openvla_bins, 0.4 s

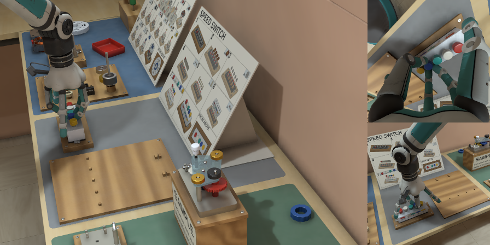R -299 -22 1611, 6 86 50, 96 -19 21, 15, tips 0 -16 146, 95 -31 142, 9 12 146, -9 12 146, -98 -32 141. Camera 1642, -6 -86 -50

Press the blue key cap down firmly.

128 124 126 128 128 128 0 128 128 128 126 129 129 128 128 128 128 129 128 128 128 127
